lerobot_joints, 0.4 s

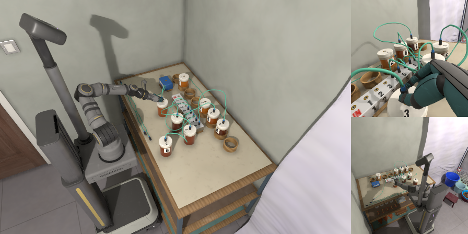R joints -107 65 -69 109 -4 27 155, 480 267 162, 74 29 -61, 35 -94 -3, 3, tips 11 27 104, 13 48 105, 6 38 52. Torso joints 566. Base. Camera 72 -795 1187, 30 62 -73, 90 -43 0
{"j1.pos": -106.6, "j2.pos": 64.7, "j3.pos": -68.9, "j4.pos": 108.7, "j5.pos": -4.0, "j6.pos": 26.6, "j7.pos": 155.4, "grip.pos": 4, "thumb_x.pos": 10.5, "thumb_y.pos": 27.1, "thumb_z.pos": 104.3, "index_x.pos": 13.4, "index_y.pos": 48.1, "index_z.pos": 105.1, "middle_x.pos": 5.7, "middle_y.pos": 38.0, "middle_z.pos": 52.5, "t1.pos": 566.0, "forward.pos": 0.0, "left.pos": 0.0, "turn_left.pos": 0.0}

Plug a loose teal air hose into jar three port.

{"j1.pos": -107.1, "j2.pos": 67.8, "j3.pos": -69.8, "j4.pos": 108.6, "j5.pos": 2.0, "j6.pos": 25.9, "j7.pos": 152.0, "grip.pos": 0, "thumb_x.pos": 12.8, "thumb_y.pos": 39.5, "thumb_z.pos": 100.4, "index_x.pos": 15.2, "index_y.pos": 36.1, "index_z.pos": 100.9, "middle_x.pos": 5.7, "middle_y.pos": 38.0, "middle_z.pos": 52.5, "t1.pos": 566.2, "forward.pos": 0.0, "left.pos": -0.2, "turn_left.pos": 0.0}
